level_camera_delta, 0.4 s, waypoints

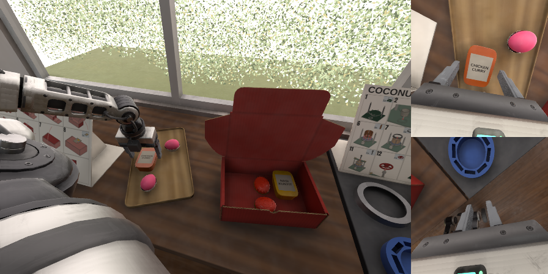R 397 367 7, 11 98 13, 75 0 -66, 31. L -211 463 451, 1 98 17, 100 0 -4, 88. Base. Head 42 40. Camera 515, 0 65 76, 100 0 0

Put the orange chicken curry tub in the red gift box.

R500500500 L499514501500500500500 B500500500
